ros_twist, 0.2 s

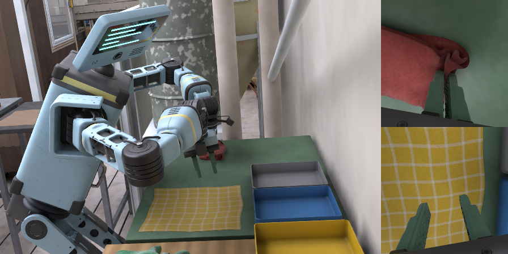R 428 -249 118, 15 7 -99, 99 -1 15, 40. L 482 140 19, 1 3 -100, -23 -97 -3, 5. Base. Camera 322 -1675 720, 5 95 -30, 99 -8 -9

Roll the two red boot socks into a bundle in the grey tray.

right_twist: {linear: {x: 0.000, y: 0.000, z: 0.000}, angular: {x: 0.00, y: 0.00, z: 0.00}}
right_gripper: {position: 0.040}
left_twist: {linear: {x: 0.004, y: 0.019, z: 0.085}, angular: {x: -0.03, y: 0.03, z: -0.01}}
left_gripper: {position: 0.005}
cmd_vel: {linear: {x: 0.000, y: 0.000}, angular: {z: 0.00}}
